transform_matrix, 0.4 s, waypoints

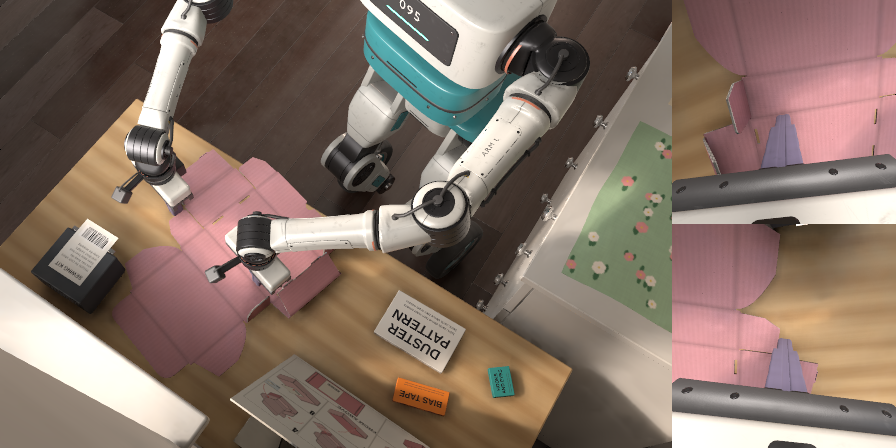R 603 -162 13, 0 0 -100, -1 -100 0, 0. L 574 71 15, 0 -8 -100, -1 -100 8, 0. Base. Camera 786 477 1338, -28 -27 -92, -73 68 2
right matrix: 1.000 -0.014 0.003 0.603 -0.014 -1.000 -0.001 -0.162 0.003 0.001 -1.000 0.013; gripper: 0.000
left matrix: 1.000 -0.006 -0.003 0.574 -0.006 -0.996 -0.084 0.071 -0.002 0.084 -0.996 0.015; gripper: 0.000
base: 0.000 0.000 0.000

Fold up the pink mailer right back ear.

right matrix: 1.000 -0.012 0.001 0.604 -0.012 -1.000 0.004 -0.152 0.001 -0.004 -1.000 0.033
left matrix: 1.000 -0.010 -0.005 0.574 -0.011 -0.996 -0.086 0.071 -0.004 0.086 -0.996 -0.001
